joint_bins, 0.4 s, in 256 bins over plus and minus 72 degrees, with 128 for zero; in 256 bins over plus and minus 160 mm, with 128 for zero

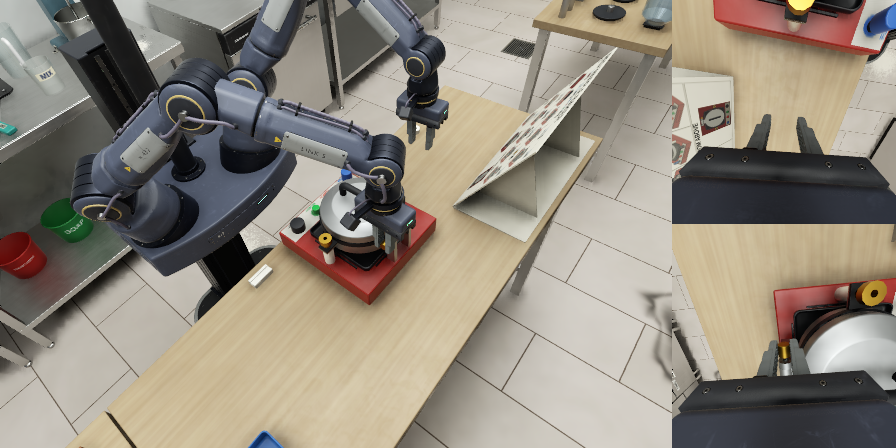R joints -44 67 -24 59 3 68 122, 535 94 984, 0 -5 -100, -100 2 0, 17. L joints 34 24 13 101 -31 52 -90, 423 396 981, 0 0 -100, -100 -6 0, 36. Torso joints 580. Base. Camera 848 -300 1692, -47 41 -78, 76 64 -12

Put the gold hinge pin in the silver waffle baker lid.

127 130 128 125 128 129 129 0 128 128 128 128 128 128 128 84 128 128 128 128
